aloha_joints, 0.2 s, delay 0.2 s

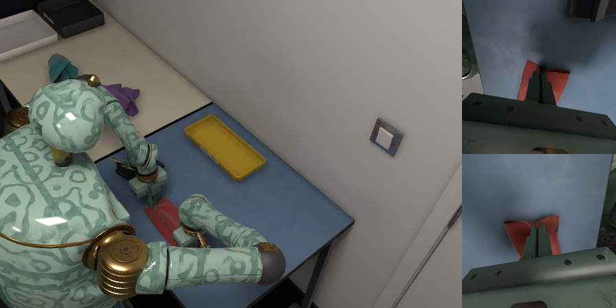R joints 87 33 -112 122 88 -79 27, 349 -98 30, -1 9 -100, -100 0 1, 2. L joints 80 39 -104 124 87 -85 25, 345 113 31, -1 -11 -99, 100 1 -2, 3. Torso joints 287. Base. Camera -96 -734 1282, 46 51 -73, 78 -63 5
[1.391, 0.681, -1.812, 2.167, 1.524, -1.478, 0.440, 0.03, 1.524, 0.574, -1.953, 2.128, 1.530, -1.382, 0.476, 0.02, 0.287, 0.000, 0.000, 0.000]

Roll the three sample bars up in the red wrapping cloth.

[1.450, 0.686, -1.796, 2.188, 1.625, -1.509, 0.446, 0.05, 1.575, 0.585, -1.935, 2.153, 1.613, -1.400, 0.469, 0.05, 0.288, 0.000, 0.000, 0.000]
